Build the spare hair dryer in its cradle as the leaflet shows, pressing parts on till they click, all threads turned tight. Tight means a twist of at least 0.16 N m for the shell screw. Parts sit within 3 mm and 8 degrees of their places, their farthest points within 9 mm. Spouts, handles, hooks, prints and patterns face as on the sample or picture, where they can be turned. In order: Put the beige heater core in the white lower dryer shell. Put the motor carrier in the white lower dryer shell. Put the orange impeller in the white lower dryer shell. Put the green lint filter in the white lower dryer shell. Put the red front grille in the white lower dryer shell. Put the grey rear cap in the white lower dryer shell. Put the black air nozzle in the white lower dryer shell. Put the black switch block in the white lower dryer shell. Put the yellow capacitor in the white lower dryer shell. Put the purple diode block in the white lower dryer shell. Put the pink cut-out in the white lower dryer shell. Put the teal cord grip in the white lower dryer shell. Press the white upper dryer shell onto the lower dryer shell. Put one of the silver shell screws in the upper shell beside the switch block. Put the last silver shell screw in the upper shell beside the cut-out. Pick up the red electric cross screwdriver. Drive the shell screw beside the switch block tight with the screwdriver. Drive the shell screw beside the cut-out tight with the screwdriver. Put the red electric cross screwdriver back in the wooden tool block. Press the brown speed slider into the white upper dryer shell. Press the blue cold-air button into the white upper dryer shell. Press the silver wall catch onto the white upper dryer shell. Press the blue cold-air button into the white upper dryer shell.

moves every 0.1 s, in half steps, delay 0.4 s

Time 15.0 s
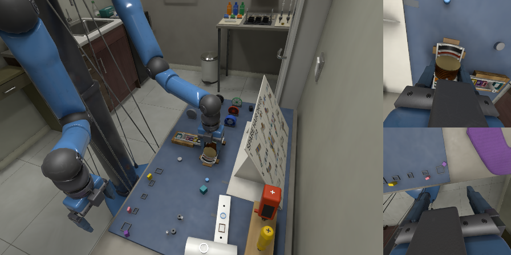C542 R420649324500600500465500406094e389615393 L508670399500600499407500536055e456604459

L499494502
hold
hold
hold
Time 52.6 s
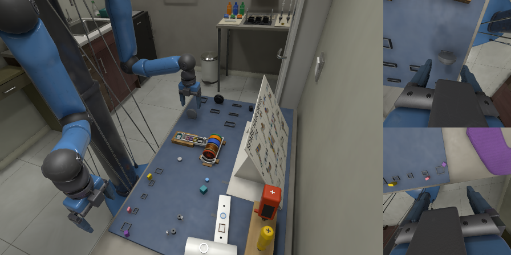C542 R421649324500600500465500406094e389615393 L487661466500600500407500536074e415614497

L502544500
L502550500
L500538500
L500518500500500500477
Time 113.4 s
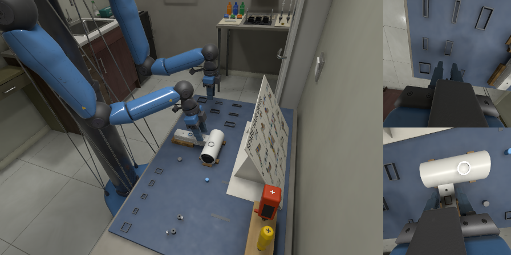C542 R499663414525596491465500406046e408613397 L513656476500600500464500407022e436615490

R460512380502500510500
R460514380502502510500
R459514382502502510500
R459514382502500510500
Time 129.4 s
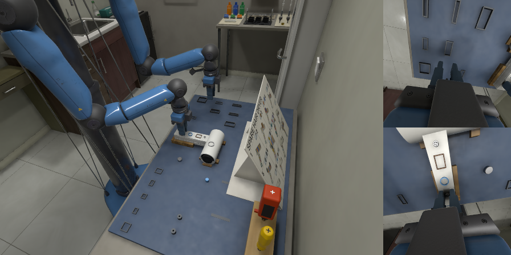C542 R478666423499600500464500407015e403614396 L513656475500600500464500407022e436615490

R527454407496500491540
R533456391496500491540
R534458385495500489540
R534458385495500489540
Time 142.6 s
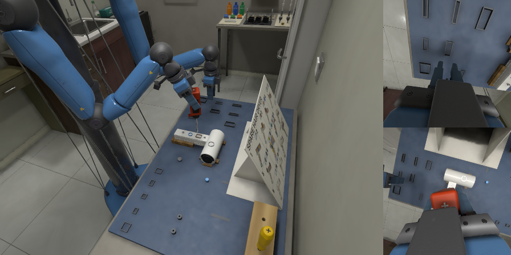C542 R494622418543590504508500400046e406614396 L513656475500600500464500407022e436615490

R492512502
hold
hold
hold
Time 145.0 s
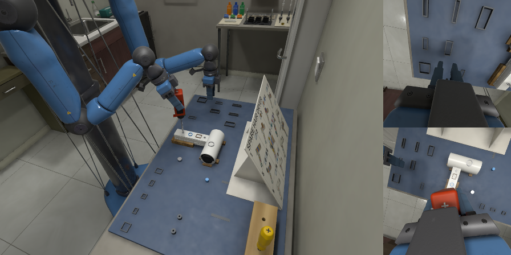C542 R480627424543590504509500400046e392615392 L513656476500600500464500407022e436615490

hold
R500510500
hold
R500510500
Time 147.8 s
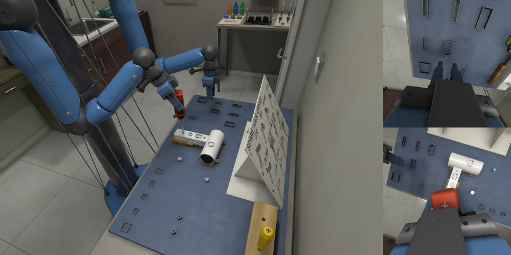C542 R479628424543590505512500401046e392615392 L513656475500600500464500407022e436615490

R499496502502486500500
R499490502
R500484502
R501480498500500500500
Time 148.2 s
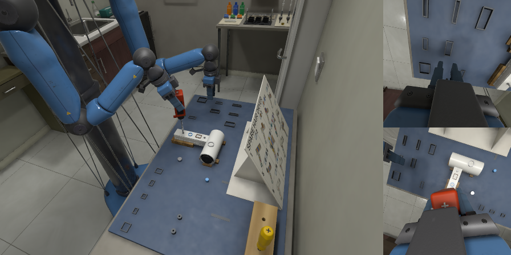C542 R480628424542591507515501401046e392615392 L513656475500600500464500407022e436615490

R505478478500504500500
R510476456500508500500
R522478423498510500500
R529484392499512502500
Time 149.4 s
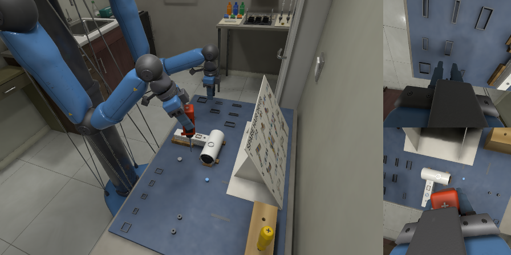C542 R491619384541591503503502400046e402614390 L513656475500600500464500407022e436615490

R552488384500514498500
R562488392500516500500
R575488403498518499500
R590488414498520499500
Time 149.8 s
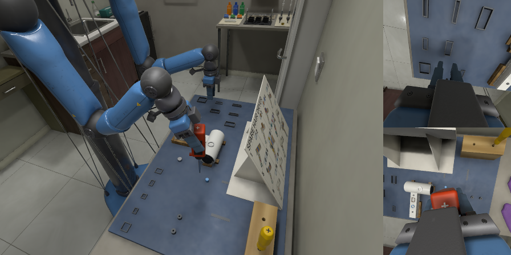C542 R500618357541591497491501400046e413612383 L513656475500600500464500407022e436615490

R602486430498518499500
R610486444500516498500
R605494458499516496500
R591504468497514497500
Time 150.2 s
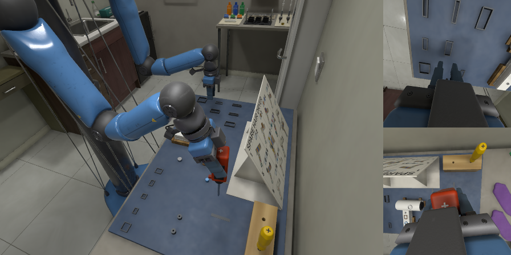C542 R515616334540591492479501402046e428605371 L513656475500600500464500407022e436615490

R559516479
R531520492500504498500
R512512499
hold
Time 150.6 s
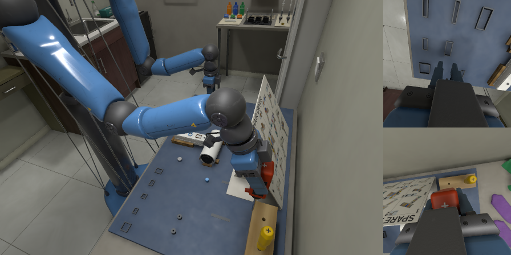C542 R538615321540591487466501406046e445591363 L513656475500600500464500407022e436615490

hold
hold
hold
hold
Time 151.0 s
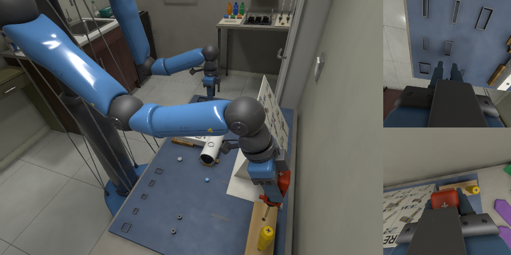C542 R544619319540590485464501407046e450585362 L513656475500600500464500407022e436615490

hold
hold
hold
hold
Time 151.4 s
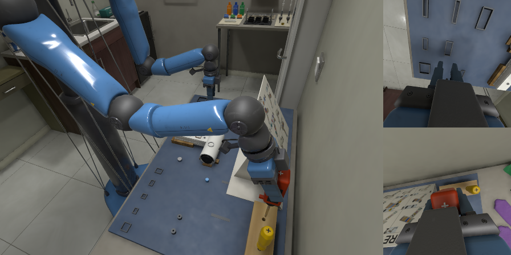C542 R544619319540590485464501407046e450585362 L513656475500600500464500407022e436615490

R498496500
hold
R498496500
hold
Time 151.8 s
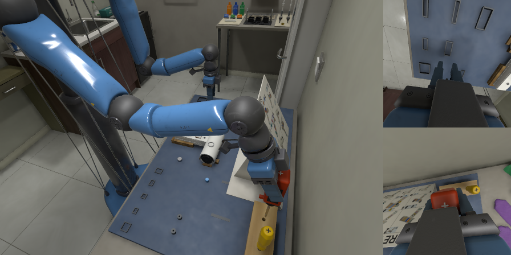C542 R544619319540590485464501407046e450585362 L513656475500600500464500407022e436615490

hold
R498506500
R498516500
R498522500
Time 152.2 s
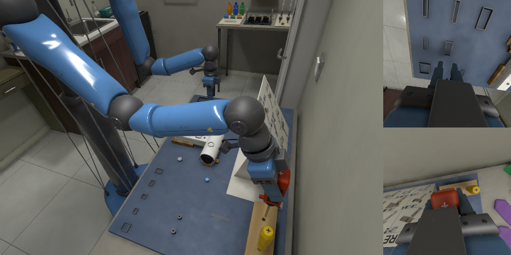C542 R544619319540590485464501407046e450585362 L513656475500600500464500407022e436615490

R498524500
R497534503
R499544502
R500546500
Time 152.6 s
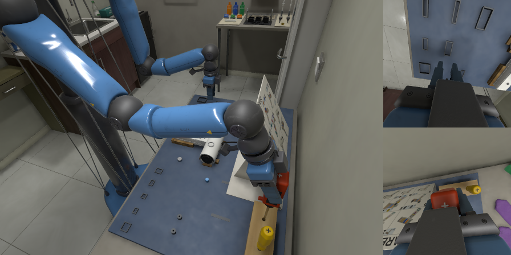C542 R544621319540590485464501407046e450586362 L513656475500600500464500407022e436615490

R498544500
R498536500
R498528500500500500518
R498514500
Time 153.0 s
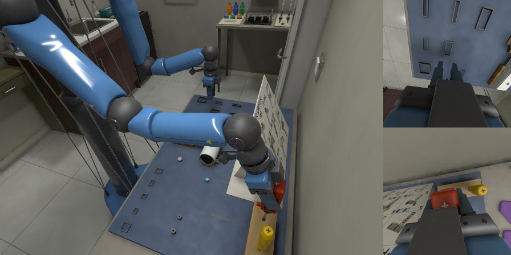C542 R544630319540590485464501407046e449587362 L513656475500600500464500407022e436615490

hold
hold
hold
hold
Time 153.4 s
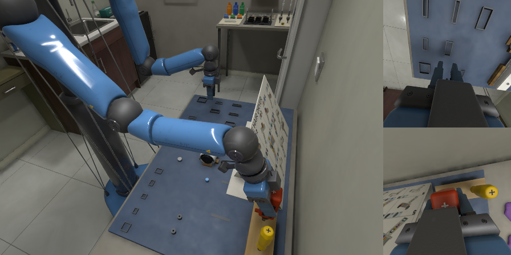C542 R544639319540591485464501407046e448588363 L513656475500600500464500407022e436615490

R499498502 L502498500500500500516
R495486503 L519490495498506500500
R487470505 L539480491498514499500
R479456507 L564466484498524499500
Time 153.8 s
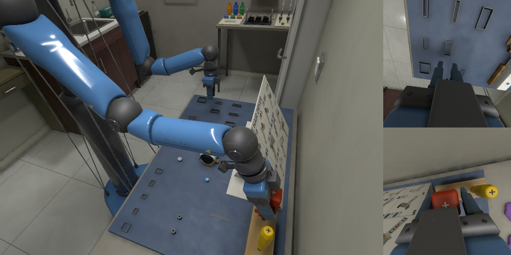C542 R544638319540590485464501407064e448588363 L513656476500600500464500407022e436615490

R476446510 L585456479496530499500
R476442510 L597450476493532498500
R472444511 L599450474493534498500
R445454520499500502500 L597450474495534497500
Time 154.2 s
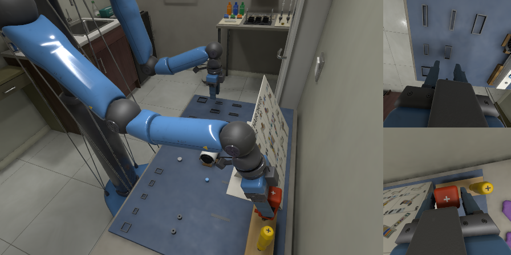C542 R541634320540590485464501407064e447590363 L519653474500600499457499410038e441614489

R419466530 L594450473495534495500
R402480538499500504500 L590450472495534495500
R393490543 L586450473495534495500
R389494543501500504500 L584454471494534493500
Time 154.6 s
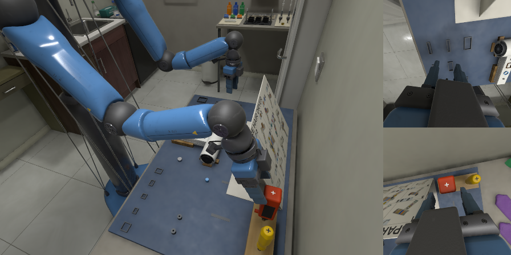C542 R535621323540590485464501407064e444593365 L541643469501600494436496424038e462608486

R389496542499500504500 L581456470494534493500
R391498541499500506500 L581456468494532493500
R391498541 L582456466494530493500
R393496541498502500500 L578460467497526495500
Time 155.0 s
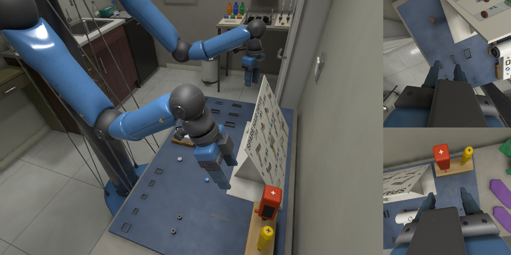C542 R513617331538591484464499407064e431603370 L561632463501599490418495444038e482596482

R394498540495502497500 L571464470497522495500
R404504536496500499500 L551476479497520495500
R419514530499500504500 L530490489497516495500
R447522521502500508500 L513498495499510496500
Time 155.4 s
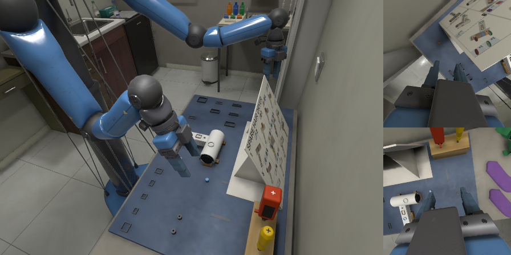C542 R488616340536592483463497407064e414611378 L579623455502599485406497466038e498580479

R474526511504500509500
R490518502
hold
hold
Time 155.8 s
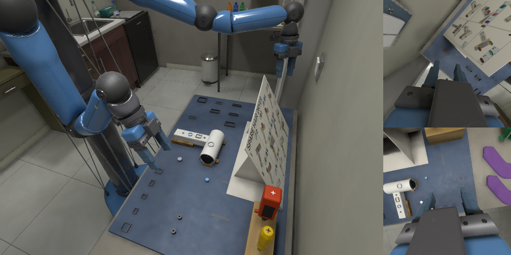C542 R469618347536591481463495407064e395615388 L589618452503598483402499479038e509562476

hold
hold
hold
hold
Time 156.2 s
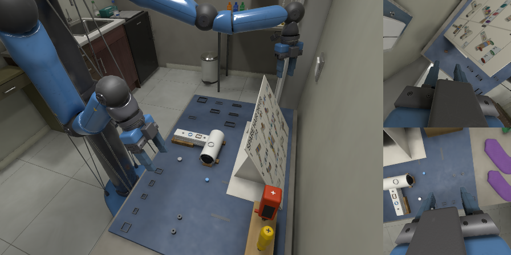C542 R467621348533593482463495407064e392615389 L590619451503599483402500480038e509562476

R500506500 L500506500
R500516500e500516500 L500516498e500516500
R500524500e504530499 L500526500e500530500
R500532500e503538497 L500534500e500538500
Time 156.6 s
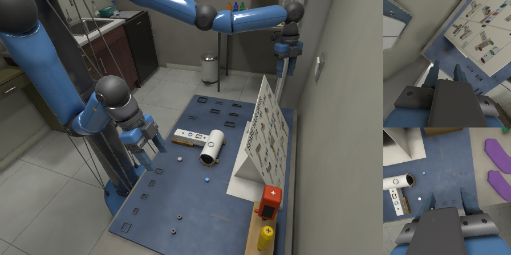C542 R467621348533593482463495407064e392615389 L589618452503599483402500480038e509562476

R500542500e498540500 L500540500e500540500
R500552500e493542504 L500550500e500542500
R500548500e495542503 L500548500e500542500
R500544500e498540500 L500544500e500542500
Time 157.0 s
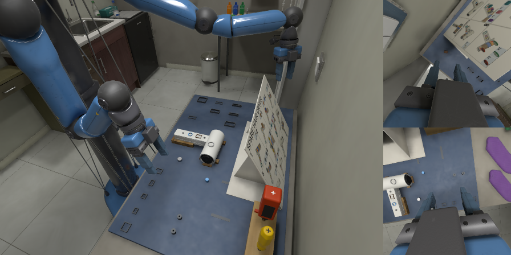C542 R467625348533593482463495407064e392618389 L589623451503599483402500480038e509565476

R500540500e500540500 L500540500e500542500
R498540500e500540500 L500540500e500542500
R498540500e500540500 L500540500e500542500
R500538500e502540500 L500538500e500542500
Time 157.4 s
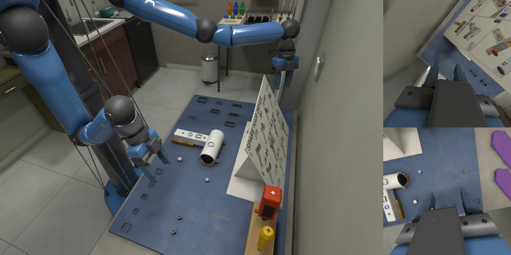C542 R467636348533593482463495407064e391628390 L589634451503599483402500480038e509574476

R500538500e502540500 L500538500e500542500
R500540500e500540500 L498540500e500542500
R500538500e500540500 L498538500e500542500
R500538500e502540500 L500538500e500540500
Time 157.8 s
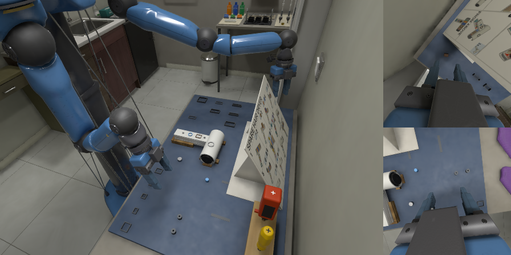C542 R467645348533593482463495407064e391637390 L589643451503599483402500480038e509583476

R500542500e500540500 L500542500e500540500
R498540500e500540500 L500540500e500540500
R498538500e500540500 L500538500e500542500
R500538500e502540500 L500538500e500542500
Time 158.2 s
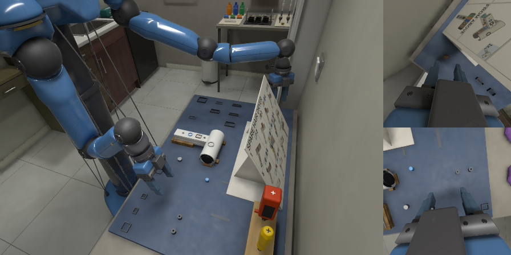C542 R467654348533593482463495407064e391646390 L589652451503599483402500480038e509593476

R500540500e500540500 L500540500e500542500
R500540500e500540500 L500540500e500542500
R500536500e504540499 L500534500e500542500
R500526500e509540496 L500526500e500542500
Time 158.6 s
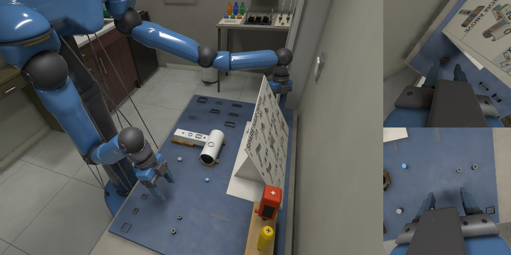C542 R467663348533593482463495407064e391655390 L589661451503599483402500480038e509602476

R500516500e507526496 L500516500e500528500
hold
hold
L498500500
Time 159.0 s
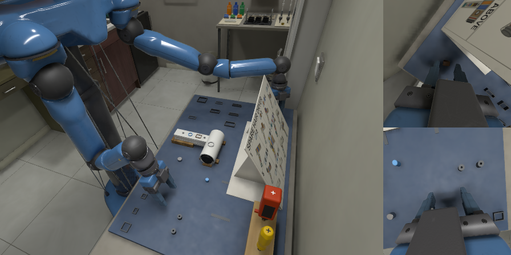C542 R467672348533593482463495407064e392664390 L589670451504599483402500480038e509611476

hold
hold
L500514500500496500500
L500526498500492500500
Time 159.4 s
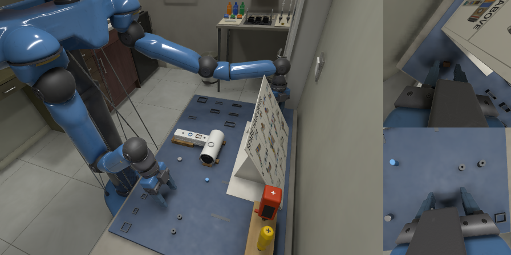C542 R467673348533593482463495407064e393668389 L589671451503599483402500480038e509614476

L498526499
L498520500
L500512500
L500506500500500500471
